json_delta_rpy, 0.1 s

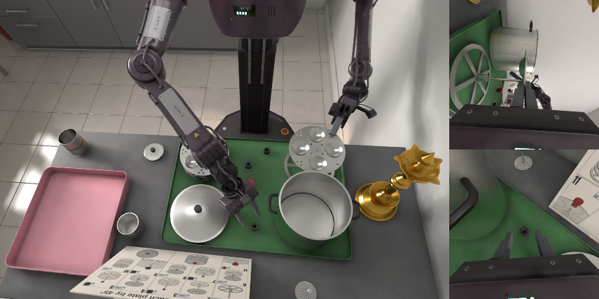R 642 17 69, 39 40 -83, 71 -71 0, 45. L 352 275 141, 90 -44 0, 0 0 100, 2. Base. Camera 896 27 996, -47 -11 -88, -10 99 -7

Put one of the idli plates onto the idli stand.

{"left": {"grip": 0.00}}
